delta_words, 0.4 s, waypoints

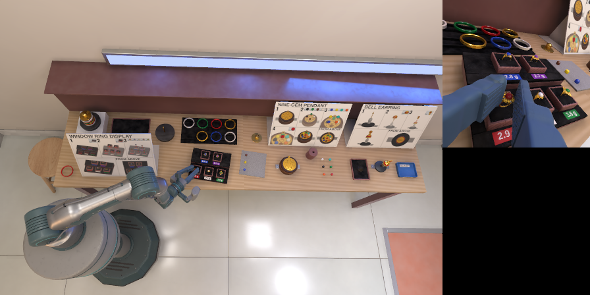R -76 1558 459, 61 33 72, 77 -7 -63, 14. Base. Camera 1630, 4 93 36, 100 -4 0

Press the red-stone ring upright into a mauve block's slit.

R right 6 down 5 near 11 tipaway 1 cw 5 tipleft 1 close 4 B500500500
